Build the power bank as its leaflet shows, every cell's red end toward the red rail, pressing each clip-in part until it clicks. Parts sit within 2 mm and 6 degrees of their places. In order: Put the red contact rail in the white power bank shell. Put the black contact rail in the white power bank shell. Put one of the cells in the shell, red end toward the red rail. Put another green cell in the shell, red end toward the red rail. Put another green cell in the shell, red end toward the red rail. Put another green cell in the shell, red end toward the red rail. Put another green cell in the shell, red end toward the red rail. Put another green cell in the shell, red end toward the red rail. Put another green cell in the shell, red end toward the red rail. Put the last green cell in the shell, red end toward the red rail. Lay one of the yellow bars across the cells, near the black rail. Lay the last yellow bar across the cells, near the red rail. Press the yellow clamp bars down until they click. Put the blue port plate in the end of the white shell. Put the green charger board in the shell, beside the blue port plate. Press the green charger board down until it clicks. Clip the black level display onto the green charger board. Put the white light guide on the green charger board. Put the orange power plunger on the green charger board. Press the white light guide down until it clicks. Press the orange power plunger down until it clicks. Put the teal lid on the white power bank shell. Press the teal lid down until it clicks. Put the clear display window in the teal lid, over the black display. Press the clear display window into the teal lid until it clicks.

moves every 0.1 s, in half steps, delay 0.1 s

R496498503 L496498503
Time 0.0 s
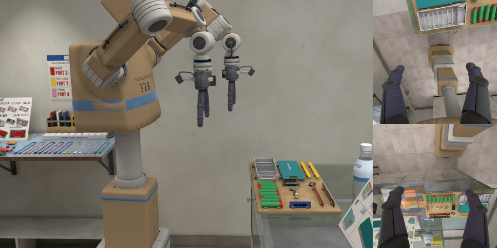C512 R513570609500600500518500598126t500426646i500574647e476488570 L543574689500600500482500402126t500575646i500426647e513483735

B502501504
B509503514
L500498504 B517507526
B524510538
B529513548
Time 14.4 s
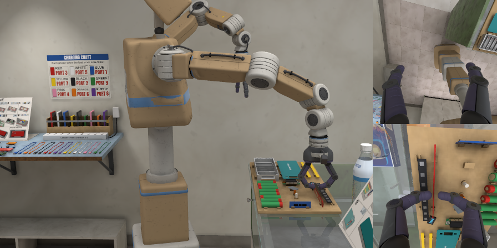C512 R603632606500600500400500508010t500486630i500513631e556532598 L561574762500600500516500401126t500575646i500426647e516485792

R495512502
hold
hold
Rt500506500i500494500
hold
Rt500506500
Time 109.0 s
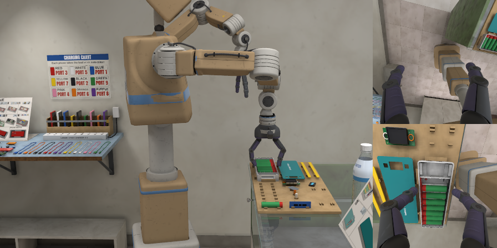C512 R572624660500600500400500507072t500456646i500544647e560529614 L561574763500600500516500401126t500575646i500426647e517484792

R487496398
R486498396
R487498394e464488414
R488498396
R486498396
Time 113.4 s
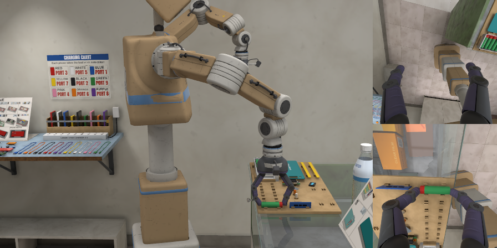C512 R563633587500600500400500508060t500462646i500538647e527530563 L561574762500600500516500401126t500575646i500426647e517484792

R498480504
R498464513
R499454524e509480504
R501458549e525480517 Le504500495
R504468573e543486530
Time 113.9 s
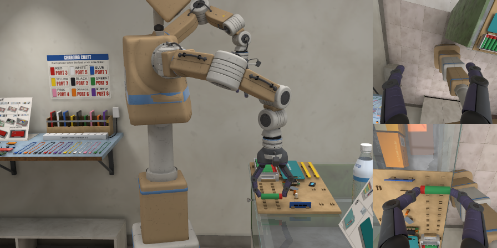C512 R564625590500600500400500508060t500462646i500538647e526528562 L560574762500600500516500401126t500575646i500426647e517484792

R506484589e556492545
R507492599
R507496604
R507496604
R506496603
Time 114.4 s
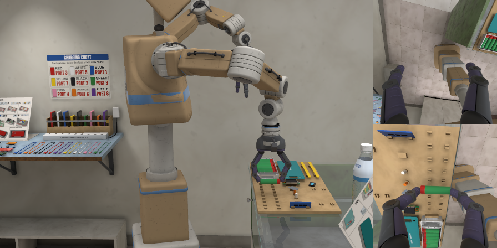C512 R567623615500600500400500508060t500462646i500538647e541526574 L561574762500600500516500401126t500575646i500426647e517484792

R506496603
R507498605
R507496604e544500593 Le502502496
R506498603
R506500598
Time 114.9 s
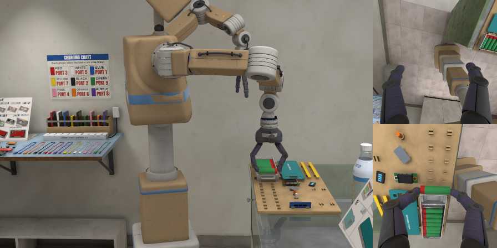C512 R570623642500600500400500508060t500462646i500538647e555527595 L561574762500600500516500401126t500575646i500426647e517484792

R503508581
R502512559
R501506530
R498500508
hold
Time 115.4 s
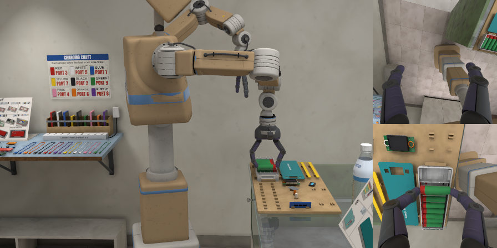C512 R572625659500600500400500508060t500462646i500538647e560530613 L561574763500600500516500401126t500575646i500426647e517484792

hold
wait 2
R498498499
R499498497
hold
hold
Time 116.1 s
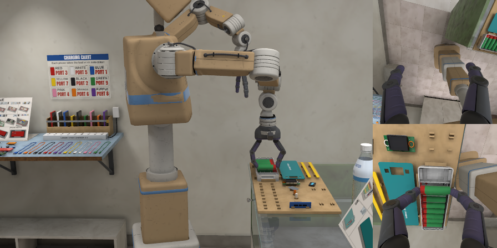C512 R572625658500600500400500508060t500462646i500538647e560530613 L561574762500600500516500401126t500575646i500426647e517484792

hold
R498508499
R498520499
R496514498
hold
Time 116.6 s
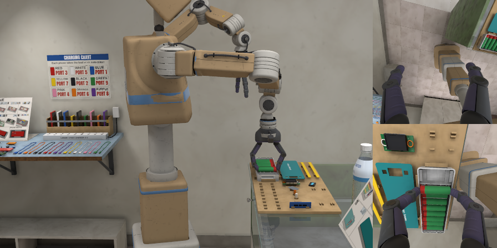C512 R572628658500600500400500508060t500462646i500538647e560531613 L561574762500600500516500401126t500575646i500426647e517484792

hold
Rt500508499i500487498
Rt500503500i500496500
Rt500499500i500501500
Rt500497500i500503500
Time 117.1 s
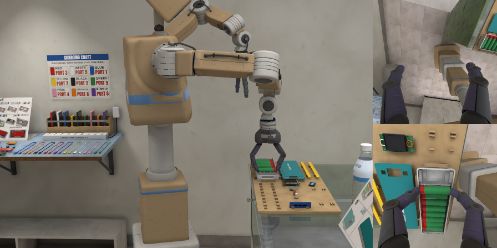C512 R572628658500600500400500508061t500461646i500539647e560532613 L561574762500600500516500401126t500575646i500426647e517484792

R497498501t500495500i500505500
R497496501t500495500i500505500
Ri500503500
Rt500499500
R498496499
R498488499
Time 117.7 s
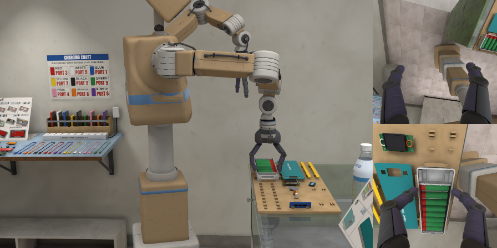C512 R572628658500600500400500508072t500455646i500544647e560532613 L561574762500600500516500401126t500575646i500426647e517484792

R498480499
R496478498
R496480500
R497486501
hold
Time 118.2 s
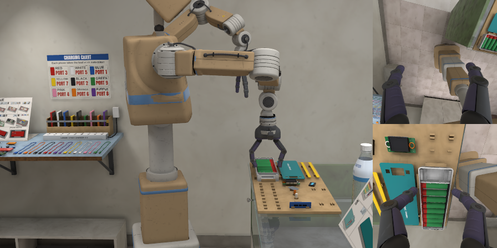C512 R572624658500600500400500508072t500455646i500544647e560529612 L560574762500600500516500401126t500575646i500426647e517484792

R498496499
hold
hold
R495498493 B500501502
R494498484500502500500 B501504505
R493498474500504500500 B502506508
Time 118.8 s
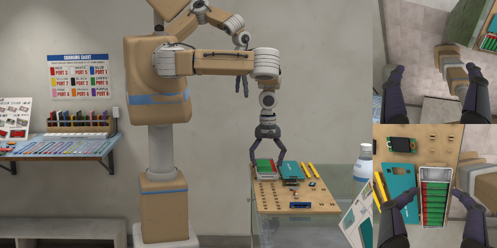C512 R572624658500600500400500508072t500455646i500544647e560529612 L560574763500600500516500401126t500575646i500426647e517484792

R491496469500506500500 B502508512
R489496459500506500500 B502510515
R485496453498506499500 B502512517
R484498446497508501500 B503514520
R484498441499508502500e486494451 B503515522
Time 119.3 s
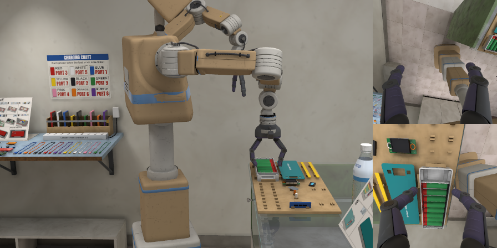C512 R572624657500600500400500508072t500455646i500544647e562529611 L557574771500600500521500402126t500575646i500426647e512484799

R484498441500508500500 B503515522
R486498438500510500500 B503515522
R485498439500510500500 B503515521
R486496442500508500500 B503514521
R487496449500506500500 B503513519
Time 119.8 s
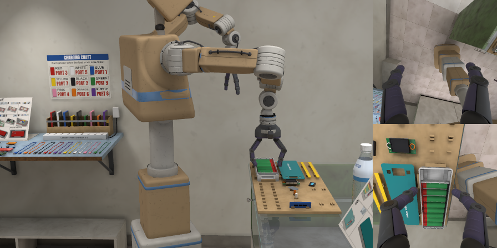C512 R572624658500600500400500508072t500455646i500544647e563528611 L551574786500600500528500404126t500575646i500426647e504484810

R487498454500506500500 B503512517
R490498462500506500500 B502510514
R492498471 B502507511
R494498479500502500500 B501505508
R496498489
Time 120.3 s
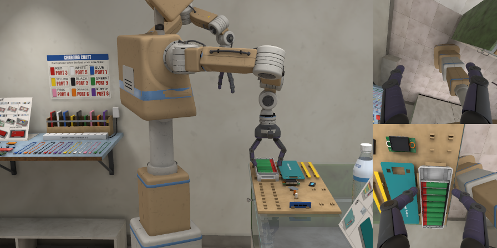C512 R572624658500600500400500508072t500455646i500544647e563528612 L545574797500600500534500406126t500575646i500426647e497484818

hold
hold
R498496499
hold
hold
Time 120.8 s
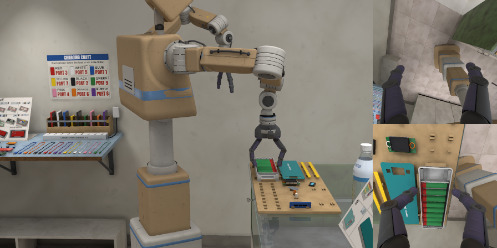C512 R572624658500600501400500507072t500455646i500544647e563528612 L545574797500600500535500406126t500575646i500426647e496484819

hold
Rt500498500i500502500
Rt500490502i500510502
Rt500481502i500520502
Rt500478500i500525499
Rt500481498i500520498
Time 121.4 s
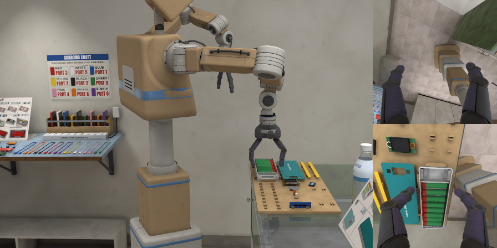C512 R572624658500600501400500508093t500445648i500554649e563528612 L545574797500600500535500406126t500575646i500426647e496484818

hold
hold
hold
R499498502t500501500i500499500
R513498506t500513500i500488500
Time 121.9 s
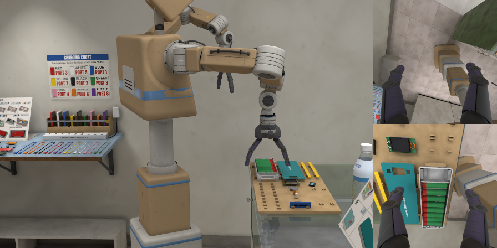C512 R572624658500600501400500508126t500426646i500574647e563528612 L545574797500600500535500406126t500575646i500426647e496484818

R528498511t500512500
R535498515t500510499i500489499
R537500516t500506499i500490499
R537500516500500500500t500505500i500489500
R537500516t500505500i500488500
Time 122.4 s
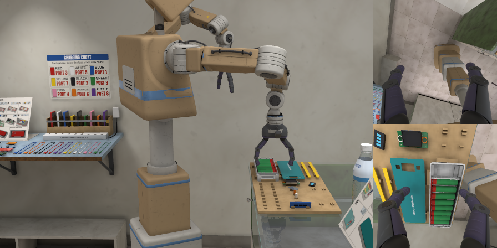C512 R579624660499600501400499508102t500440646i500559646e565528616 L545574797500600500535500406126t500575646i500426647e496484818

R537500516500500500500t500506500i500487498
R537500516500500500500t500507500i500488494
R537500516t500508500i500487488
R538498514500500500500t500508500i500488487
R538498514t500508496i500489490
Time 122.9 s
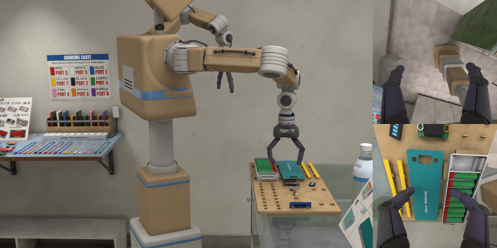C512 R590625664498600501400498507072t500450646i500538640e568529623 L545574797500600500535500406126t500575646i500426647e496483819

R537500516500500500500t500508493i500490495
R535502515t500509489i500491498
R537502516500500500500t500512488i500488500
R537504516t500510491i500488500
R535508515t500508495i500495500
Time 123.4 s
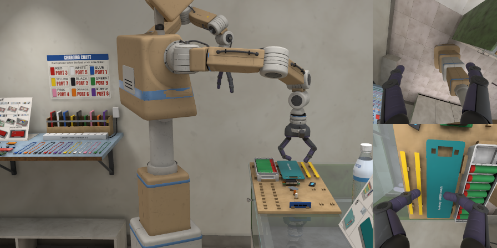C512 R601626668497600501400497507040t500466635i500522631e571530632 L545574797500600500535500406126t500575646i500426647e496483819

R533514514t500505499i500495500
R528516511t500505500
R514508507t500507500
Rt500507500
Rt500506500
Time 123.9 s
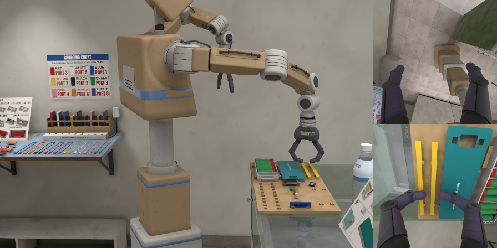C512 R610630671497600501400497507021t500476630i500514631e572533643 L545574798500600500535500406126t500575646i500426647e496483819

R496496498500500500500t500505500
Rt500504500
Rt500500499i500498499
Rt500503497i500493496
Rt500502500i500501500
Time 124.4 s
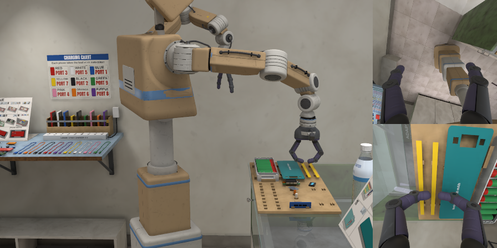C512 R610630671497600501400497507012t500484630i500513631e572533643 L545574798500600500535500406126t500575646i500426647e496483819

R494498499i500502501
R493498501
hold
Ri500501500
hold
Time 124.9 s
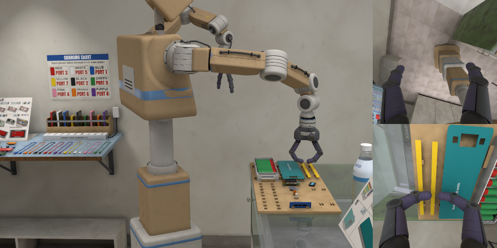C512 R610630671497600501400497507011t500486630i500513631e572533643 L545574798500600500535500406126t500575646i500426647e496483819

hold
R496510498
R499522497500502500500
R499526497
R496522498
R496512498498500499500
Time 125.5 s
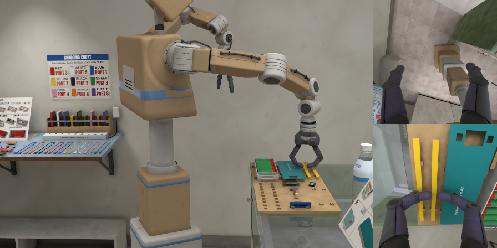C512 R610635671496600501400496508011t500486630i500513630e572536645 L545574798500600500535500406126t500575646i500426647e496483819

hold
hold
hold
Rt500505500i500496501
hold
Rt500505500i500496501
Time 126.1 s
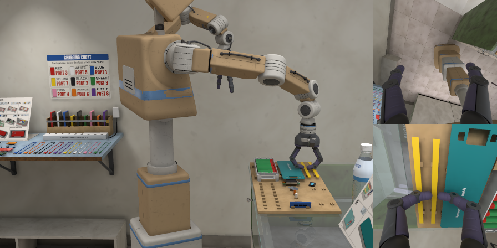C512 R610636671496600500400496508006t500488630i500511630e572538646 L545574798500600500535500406126t500575646i500426647e496483819

Rt500501500
Rt500501498i500497498
Rt500503497i500494496
hold
Ri500494497
Rt500504498
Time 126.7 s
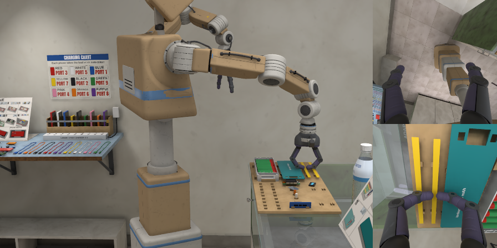C512 R610636671496600500400496508004t500489630i500510630e572538646 L545574798500600500535500406126t500575646i500426647e496483819

hold
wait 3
R496496498
R496494500
R496490500
R496484500
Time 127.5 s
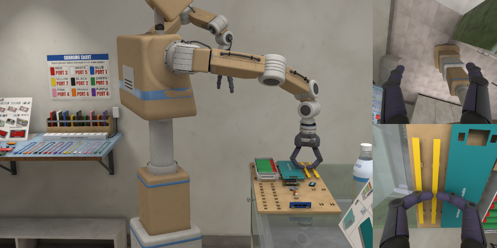C512 R610636671496600500400497508004t500489630i500510630e572537646 L545574798500600500535500406126t500575646i500426647e496483819

R488468501
R479456503
R464458505
R450468507e497478470
R431480509500500500500e498484468
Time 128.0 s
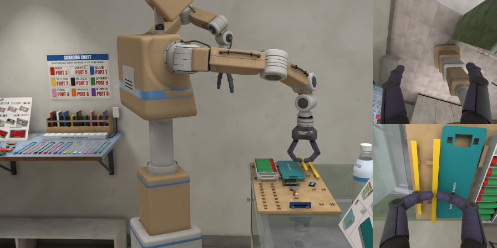C512 R606629671497600500400497508004t500489630i500510630e572532640 L545574798500600500535500406126t500575646i500426647e496483819

R417488511e494490466
R406494515501500498500
R404498515499500497500
R399502516
R406508515500500500500
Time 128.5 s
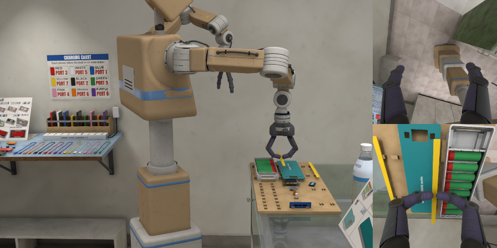C512 R585626675500600500400500508004t500489630i500510630e571530631 L545574797500600500535500406126t500575646i500426647e496484819

R426514511
R446518507
R469514505
hold
R496498500
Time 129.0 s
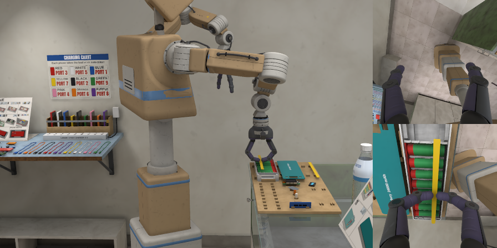C512 R568630678500600500400500508004t500489630i500510630e570535632 L545574798500600500535500406126t500575646i500426647e496484818

hold
R498498499
R498506499
R498512499501500498500
R498508499
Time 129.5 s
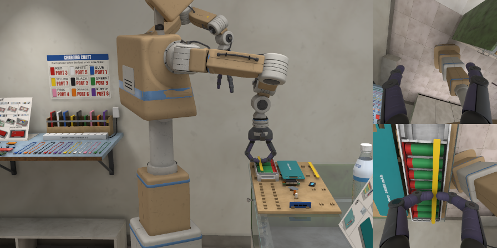C512 R568631678500600500400500508004t500489630i500510630e570535632 L545574798500600500535500406126t500575646i500426647e496484819

R498502499
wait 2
Rt500503498i500496498
R497496501t500501499i500499499
Rt500499500i500501500
Rt500497500i500503500
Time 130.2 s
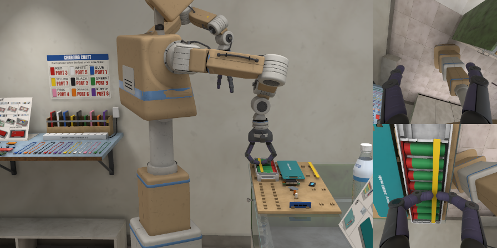C512 R568632678500600500400500508004t500489630i500510630e570536631 L545574798500600500535500406126t500575646i500426647e496484819

hold
hold
R498494499
R498488499
R500480500
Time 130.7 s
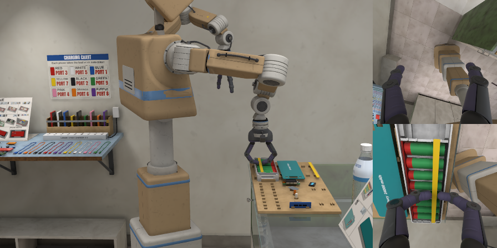C512 R568632678500600500400500508010t500486630i500513630e570536631 L545574798500600500535500406126t500575646i500426647e496484819

R510474498
R527470495
R551478491
R574488489e503480504
R588494487
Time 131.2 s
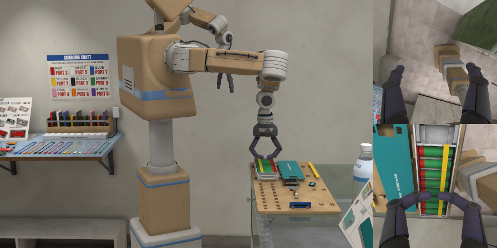C512 R575627677500600500400500508010t500486630i500513630e570532630 L545574798500600500535500406126t500575646i500426647e496484819

R594494485
R594496485
R592496485
R589500486
R588506487
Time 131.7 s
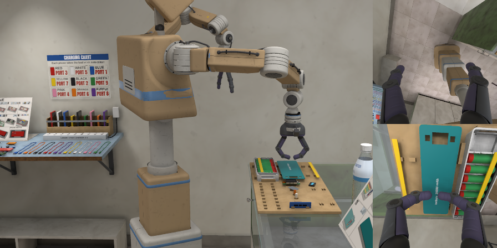C512 R600626672499600500400499508010t500486630i500513630e571530635 L545574798500600500535500406126t500575646i500426647e496484818

R570514489
R548518492
R523512498
R503502499
hold
